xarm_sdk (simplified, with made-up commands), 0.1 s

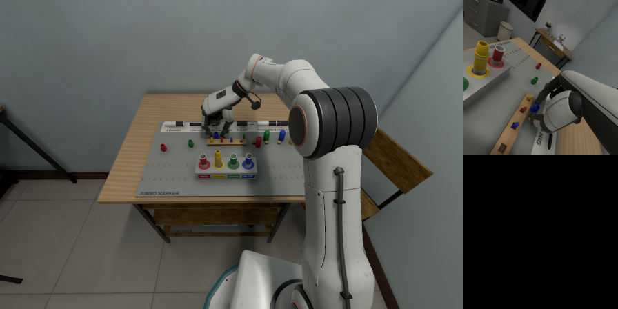R 569 390 857, -3 7 -100, -30 95 8, 9, tips 30 40 177, 30 90 178, 8 51 102, -13 47 96, -28 48 88. Camera 16 177 1435, 61 16 -78, 26 -97 0
arm.set_servo_cartesian([569.0, 389.9, 856.6, 175.5, -0.3, -162.2])
arm.set_gripper_position(56)
arm.move_thumb(30.4, 40.0, 177.5)
arm.move_index(30.2, 89.5, 178.1)
arm.move_middle(8.2, 51.1, 102.5)
arm.move_ring(-13.0, 47.2, 96.1)
arm.move_little(-27.8, 47.8, 87.8)

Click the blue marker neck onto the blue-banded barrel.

arm.set_servo_cartesian([569.0, 389.9, 857.0, 175.5, -0.2, -162.2])
arm.set_gripper_position(39)
arm.move_thumb(29.9, 46.6, 177.5)
arm.move_index(30.2, 86.5, 178.1)
arm.move_middle(8.4, 51.3, 102.9)
arm.move_ring(-13.3, 46.9, 95.2)
arm.move_little(-26.0, 48.8, 88.0)
